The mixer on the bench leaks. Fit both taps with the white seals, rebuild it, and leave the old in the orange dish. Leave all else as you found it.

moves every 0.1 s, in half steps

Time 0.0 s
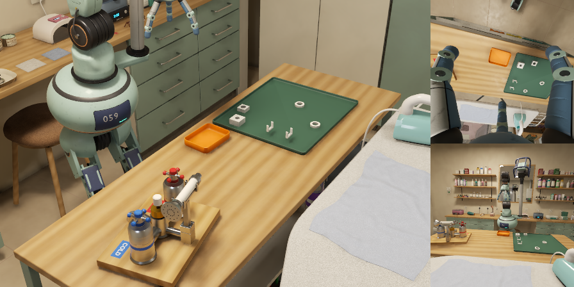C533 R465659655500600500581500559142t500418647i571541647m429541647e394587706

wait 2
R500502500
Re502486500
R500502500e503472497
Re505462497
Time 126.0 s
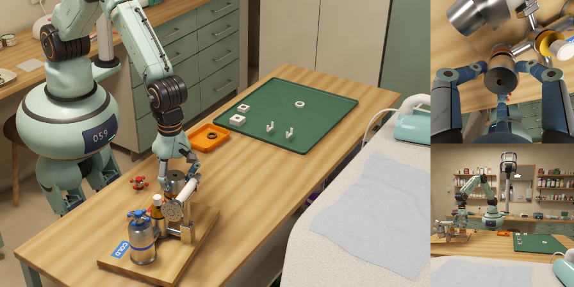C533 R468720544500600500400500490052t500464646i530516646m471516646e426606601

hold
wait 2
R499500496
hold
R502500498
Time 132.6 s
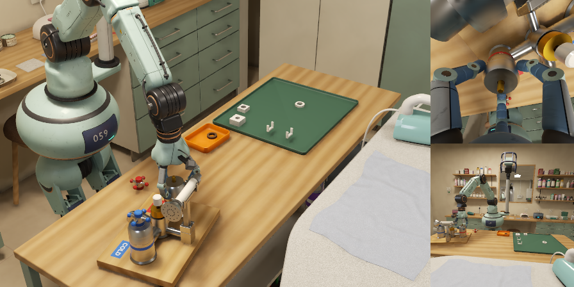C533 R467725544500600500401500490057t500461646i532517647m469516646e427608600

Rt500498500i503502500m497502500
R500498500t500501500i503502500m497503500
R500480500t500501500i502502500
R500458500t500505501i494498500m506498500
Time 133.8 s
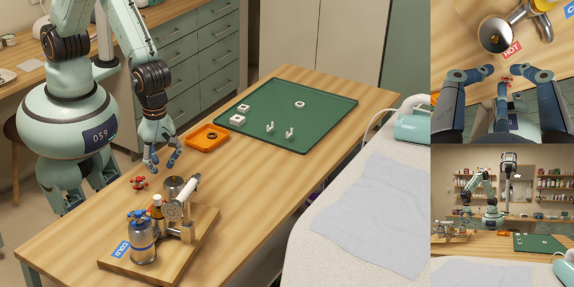C533 R457716557500600499400500500029t500477646i519511646m481511646e419594610

R438544579502514500500t500501500i499500500m501500500
R438546579502514502500t500503499i496498498m504498498
R446544569500512502500t500499502i503502502m497501502
R454544559500512500500t500501500i498499500m501499500
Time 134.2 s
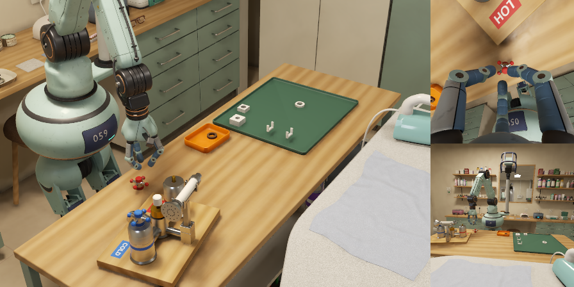C533 R443726574500600500401500511022t500480645i515509645m484509644e416590614

R471540537500510500500t500505498i493496497m506496498
R485536518t500501500i499499500m501500500
R497522505502502502500t500498501i504502502m497502502
R500508500
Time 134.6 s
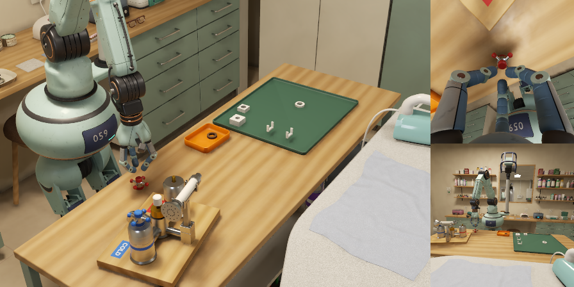C533 R439733579500600500401500516019t500481645i514508645m485509645e417592612

Rt500498501
hold
R500502500
R500510500
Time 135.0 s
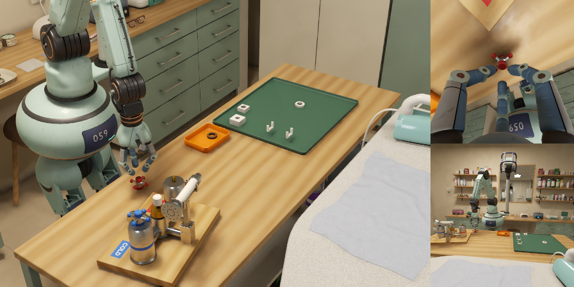C533 R439733579500600500401500516026t500479646i518510647m482511647e418593612

R498522502498498500500
R498532502
R500538502500498500500
R500532500
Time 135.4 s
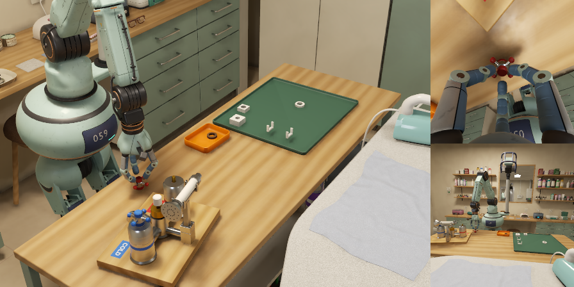C533 R439740580500600500401500514026t500479646i518510647m482511647e421596608

R500524500
R500512500
hold
hold
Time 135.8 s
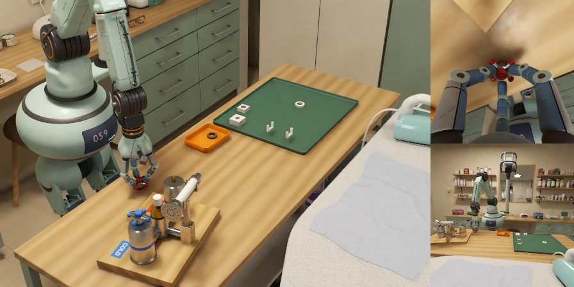C533 R439743580500600500401500514026t500479646i518511647m482511647e422599606

Rt500504500i495497500m504497500
hold
Rt500505500m505497500
Rt500505500i494496499m505497500
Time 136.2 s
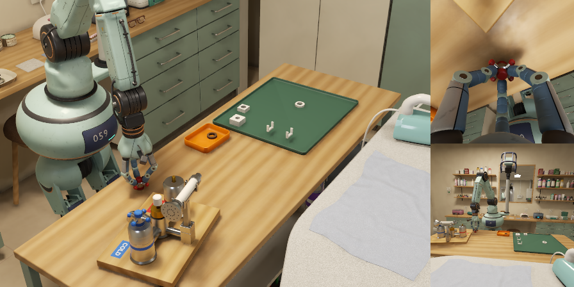C533 R439742580500600500401500514019t500482647i515510648m486508647e422598606

Rt500505500i494495499m505497500
Rt500506500m505497500
Rt500504498i496496497m504498498
Rt500507496i491493494m508496495
Rt500511494i487491492m513493492
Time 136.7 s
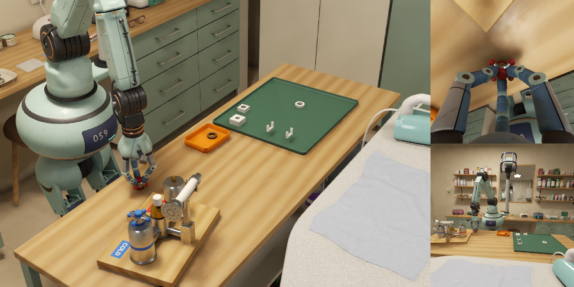C533 R439742580500600500401500514015t500484647i513509647m488507647e422598607

Ri486491492m513493492
Rt500511495i487491492
Rm512493493
hold
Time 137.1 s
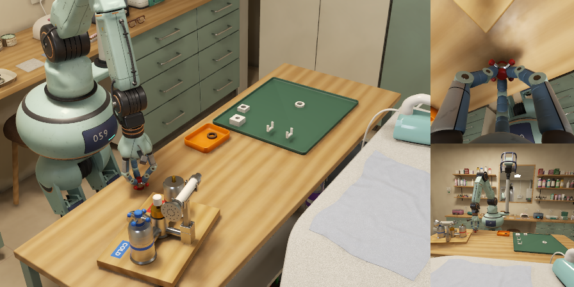C533 R439742580500600500401500514013t500484647i512509647m489506646e422598606

hold
R500482500
R500460500
R503436495
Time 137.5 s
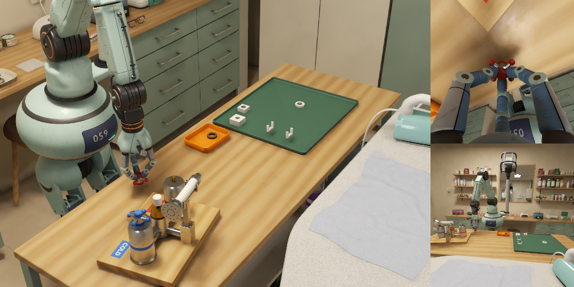C533 R439738580500600500401500514013t500484647i512509647m489506646e420596609

R512422487
R527422465
R541434446
R551440435
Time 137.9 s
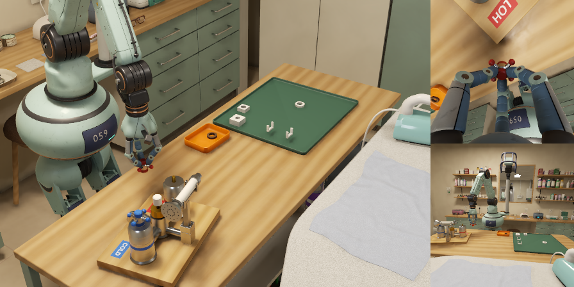C533 R446721571500600500401500514013t500484647i512509647m489506646e415590616

R555438433500502500500
R553440433
R553440433
R555440433500500498500
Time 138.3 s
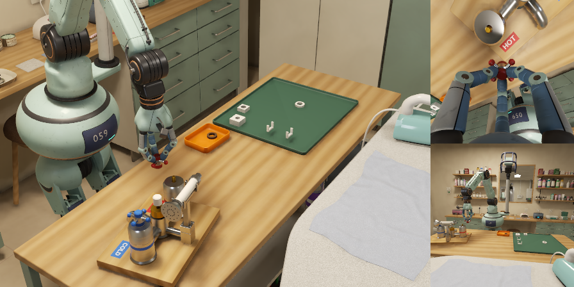C533 R458707556500600500401500515013t500484647i512509647m489506646e417592613

R553442435
R543452445
R534468460
R521500475500502500500i488490493m511493493
